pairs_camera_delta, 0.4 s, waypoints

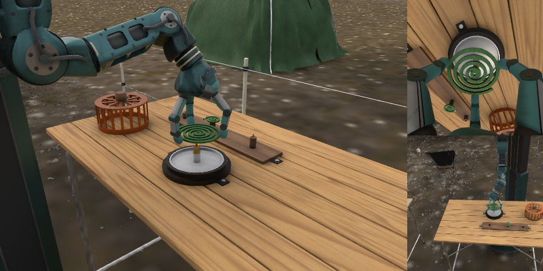R -16 -13 792, 0 91 42, -97 -9 21, 100, tips 0 -63 153, 49 28 153, -48 27 153. Base. Camera 411, 0 -91 -41

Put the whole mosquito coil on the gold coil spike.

position x=-3 y=+13 z=+3 rotation rx=-0.2 ry=-0.1 rz=+0.3 grip=-15 thumb thumb_x=+0 thumb_y=+6 thumb_z=+0 index index_x=-10 index_y=-8 index_z=-1 middle middle_x=+9 middle_y=-7 middle_z=+0 | base forward=+0 left=+0 turn_left=+0.0
